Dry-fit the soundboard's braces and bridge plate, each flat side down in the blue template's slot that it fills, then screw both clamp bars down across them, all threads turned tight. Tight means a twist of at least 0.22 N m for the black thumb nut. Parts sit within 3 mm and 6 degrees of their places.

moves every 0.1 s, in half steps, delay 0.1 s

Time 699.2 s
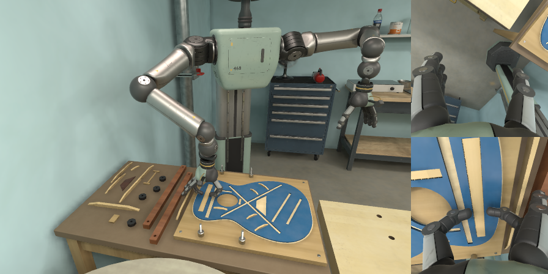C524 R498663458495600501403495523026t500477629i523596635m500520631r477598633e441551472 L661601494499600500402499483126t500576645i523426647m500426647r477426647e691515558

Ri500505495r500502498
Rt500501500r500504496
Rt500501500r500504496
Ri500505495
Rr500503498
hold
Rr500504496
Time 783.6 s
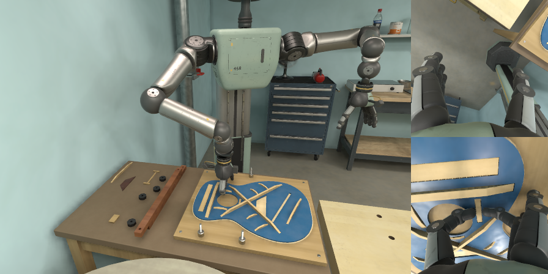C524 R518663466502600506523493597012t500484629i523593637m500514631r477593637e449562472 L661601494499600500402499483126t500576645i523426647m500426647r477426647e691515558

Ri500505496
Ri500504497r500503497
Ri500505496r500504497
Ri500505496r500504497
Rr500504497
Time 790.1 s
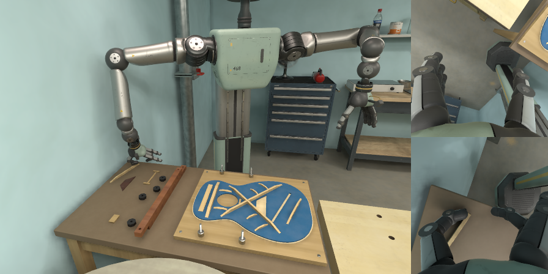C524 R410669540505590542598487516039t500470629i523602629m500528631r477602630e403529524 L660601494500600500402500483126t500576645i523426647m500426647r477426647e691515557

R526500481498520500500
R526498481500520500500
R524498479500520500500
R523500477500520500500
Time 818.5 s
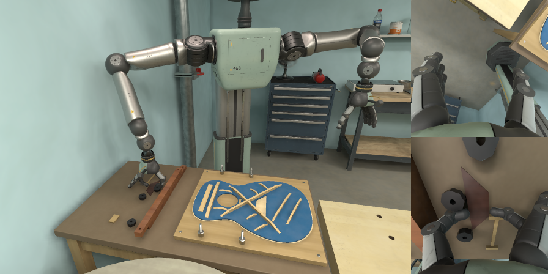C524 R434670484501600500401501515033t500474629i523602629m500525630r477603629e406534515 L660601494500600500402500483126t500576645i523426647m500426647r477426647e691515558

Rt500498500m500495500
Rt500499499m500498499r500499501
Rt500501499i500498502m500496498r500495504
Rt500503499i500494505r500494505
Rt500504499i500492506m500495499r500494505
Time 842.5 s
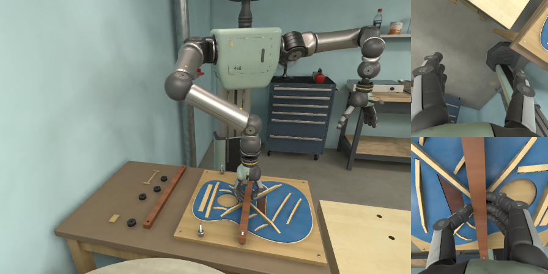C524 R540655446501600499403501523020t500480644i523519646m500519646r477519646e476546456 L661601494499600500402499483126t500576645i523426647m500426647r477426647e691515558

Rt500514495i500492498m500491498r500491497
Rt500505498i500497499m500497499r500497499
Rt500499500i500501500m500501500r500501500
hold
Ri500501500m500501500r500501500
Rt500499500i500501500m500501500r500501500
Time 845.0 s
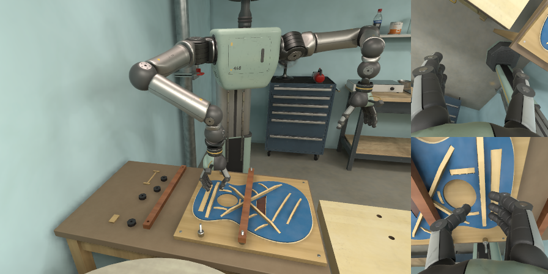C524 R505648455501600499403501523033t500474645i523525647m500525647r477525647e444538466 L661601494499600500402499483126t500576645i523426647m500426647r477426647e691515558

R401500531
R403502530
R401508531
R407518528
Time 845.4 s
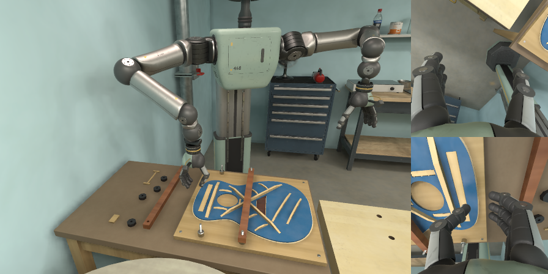C524 R484649461501600499403501523034t500473645i523525647m500525647r477525647e427536479 L661601494499600500402499483126t500576645i523426647m500426647r477426647e691515558

R409526528
R416530525
R424528524
R440522520
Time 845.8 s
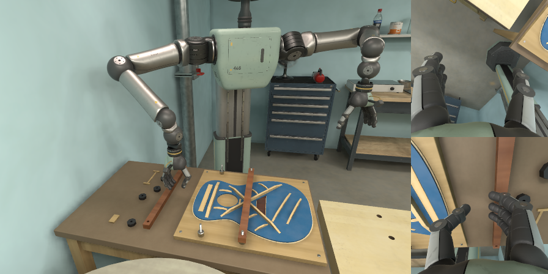C524 R466654466501600499403501523034t500473645i523525647m500525647r477525647e415535494 L660601494499600500402499483126t500576645i523426647m500426647r477426647e691515558

R450520516
R463514513
R475508507500500500500
R487504506
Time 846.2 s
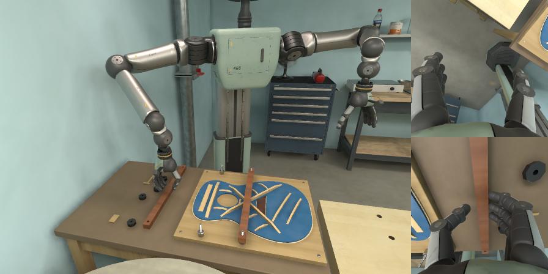C524 R456658468501600499403501523034t500473645i523525647m500525647r477525647e411534501 L660601494500600500402499483126t500576645i523426647m500426647r477426647e691515558

hold
R500500502
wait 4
R502498502
hold
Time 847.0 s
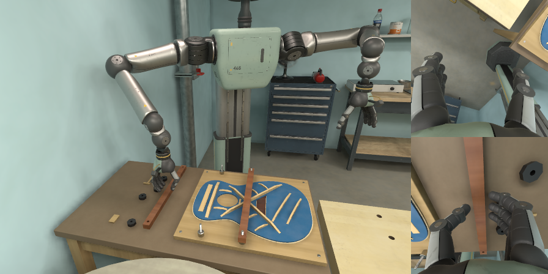C524 R455659469501600499403501523034t500473645i523525647m500525647r477525647e411534502 L660601494500600500402500483126t500576645i523426647m500426647r477426647e691515558

hold
hold
R500506502
R500514502
R498518502e510504483
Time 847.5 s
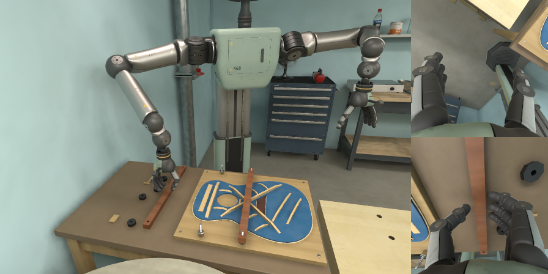C524 R455660469501600499403501523034t500473645i523525647m500525647r477525647e411535501 L660601494500600500402499483126t500576645i523426647m500426647r477426647e691515558

R498518500
R500516500
R501512504
hold
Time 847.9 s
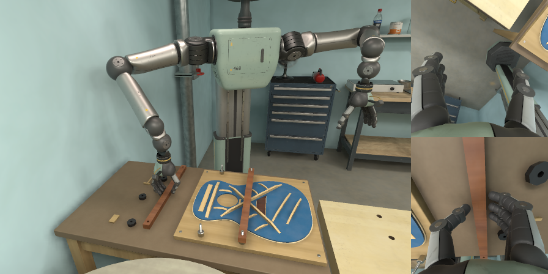C524 R455664469501600500403501523034t500473645i523525647m500525647r477525647e412536499 L660601494500600500402500483126t500576645i523426647m500426647r477426647e691515558

hold
hold
Rt500504500i500496500m500497500r500496500
Rt500505500i500495500m500495500r500495500
Rt500505500i500495500r500495500
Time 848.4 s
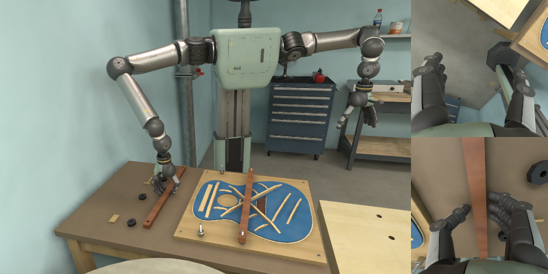C524 R455664469501600499403501523033t500474645i523525647m500525647r477525647e413536499 L660601494500600500402499483126t500576645i523426647m500426647r477426647e691515558

Rt500505500i500494500m500495500r500494500
Rt500502500i500499500m500499500r500499500
Rt500508497i500496498m500496498r500495498
Rt500516494i500492497m500493498r500492497
Rt500520491i500489496m500490496r500489496
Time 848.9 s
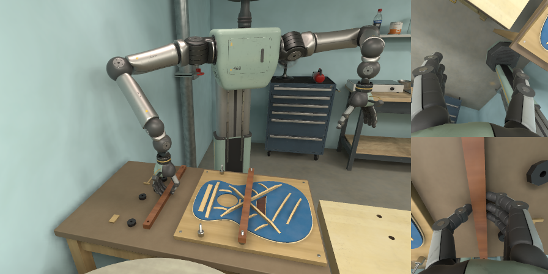C524 R455664469501600499403501523024t500478645i523520647m500520647r477520647e413536499 L660601494500600500402500483126t500576645i523426647m500426647r477426647e691515558

Rm500491497
Rt500519492i500489497m500490497r500489497
Rr500489496
hold
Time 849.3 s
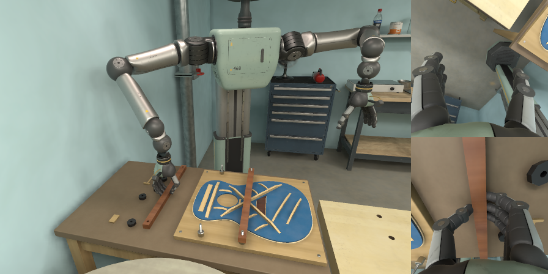C524 R455664469501600499403501523020t500481644i523519646m500519646r477519646e413536498 L660601494500600500402500483126t500576645i523426647m500426647r477426647e691515558

hold
R502488500
R508476499
R520464496
R533452492
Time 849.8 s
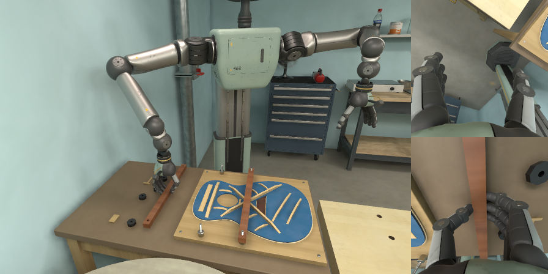C524 R456662469501600499403501523020t500481644i523519646m500519646r477519646e412535499 L660601494500600500402500483126t500576645i523426647m500426647r477426647e691515558

R550438484
R566432478
R579444474
R591458470
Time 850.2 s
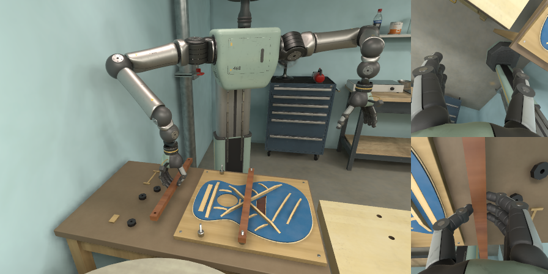C524 R466650465501600499403501523020t500481644i523519647m500519646r477519646e414533496 L660601494500600500402500483126t500576645i523426647m500426647r477426647e691515558

R597478468e564502415
R598492465e574506414
R593498470e573508424
R582498476
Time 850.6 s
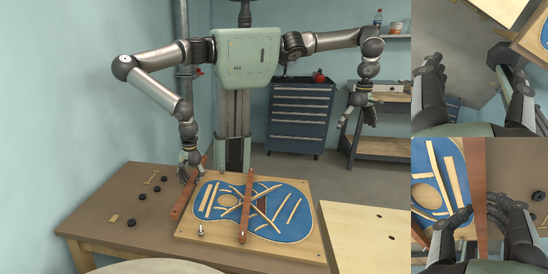C524 R486645458501600499403501523020t500481644i523519647m500519646r477519646e426534480 L661601494500600500402500483126t500576645i523426647m500426647r477426647e691514558

R568496479
R554498483
R539498489
R525498493
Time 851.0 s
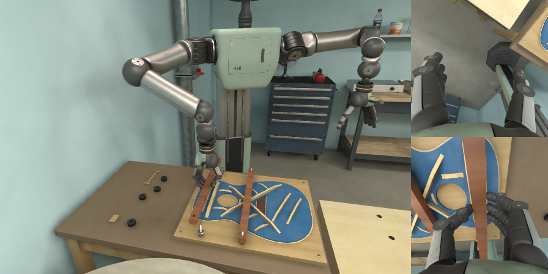C524 R502645453500600500403501523020t500481644i523519647m500519646r477519646e439535469 L661601494499600500402499483126t500576645i523426647m500426647r477426647e691515558

R512498497
hold
hold
R498498502
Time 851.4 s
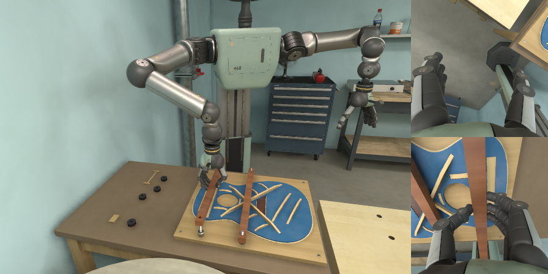C524 R505645452500600500403501523020t500481644i523519647m500519646r477519646e442536467 L661601494499600500402499483126t500576645i523426647m500426647r477426647e691515558

hold
hold
R498498500
Ri500488496
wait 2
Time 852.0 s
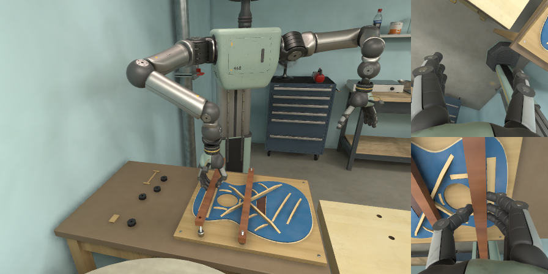C524 R505645452501600500403501523020t500481644i523519646m500519646r477519646e442536467 L661601494499600500402499483126t500576645i523426647m500426647r477426647e691515558

R498500502
R498504502
R498506502
R498504502
R499502504
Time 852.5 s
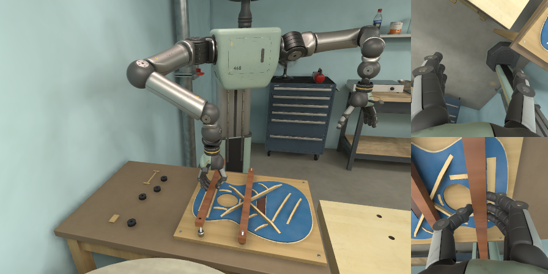C524 R505646452501600499403501523020t500481644i523519646m500519646r477519646e442537467 L661601494499600500402499483126t500576645i523426647m500426647r477426647e691515558

hold
hold
hold
R498498500498500502500
hold
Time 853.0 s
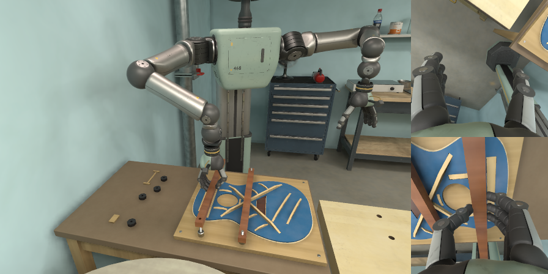C524 R505646452500600499403500523020t500481644i523519646m500519646r477519646e442537467 L661601494499600500402499483126t500576645i523426647m500426647r477426647e691515558

R500500502
hold
R498502502
R498502502
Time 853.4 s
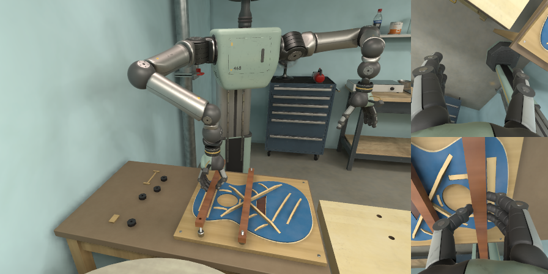C524 R505647452500600499403500523020t500481644i523519646m500519646r477519646e443537467 L661601494499600500402499483126t500576645i523426647m500426647r477426647e691515558

R498504502
R498504502
R498504502
R498504500
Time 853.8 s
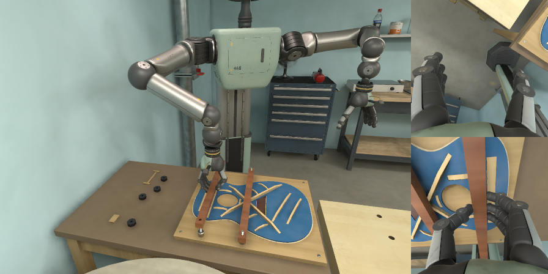C524 R505648452500600499403500523020t500481644i523519646m500519646r477519646e443538467 L661601494499600500402499483126t500576645i523426647m500426647r477426647e691515558

hold
hold
hold
R498508502
R498518502
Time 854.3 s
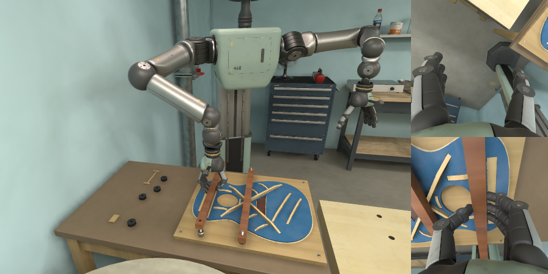C524 R505649452500600499403500523020t500481644i523519646m500519646r477519646e443538467 L661601494499600500402499483126t500576645i523426647m500426647r477426647e691515558

R498522502
R498520502
R498518502
R499514504
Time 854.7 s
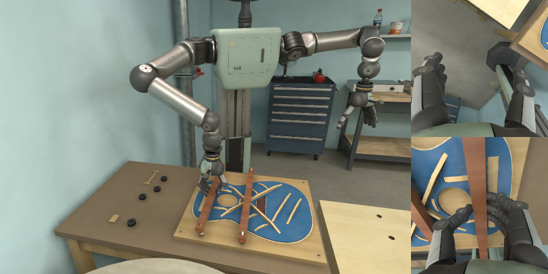C524 R505653452499600499403500523020t500481644i523519646m500519646r477519646e444541466 L661601494499600500402499483126t500576645i523426647m500426647r477426647e691515558

R499508504
hold
hold
Rt500514495i500491496m500492497r500491497
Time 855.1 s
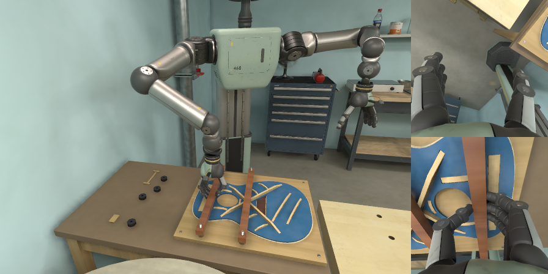C524 R505655452500600499403500523020t500481644i523519646m500519646r477519646e445542466 L661601494499600500402499483126t500576645i523426647m500426647r477426647e691515558

Rt500505499i500497499m500497499r500497499
Rt500499500i500501500m500501500r500501500
hold
Rt500500499i500501500m500501500r500501500
Rt500500499i500501500m500501500r500501500
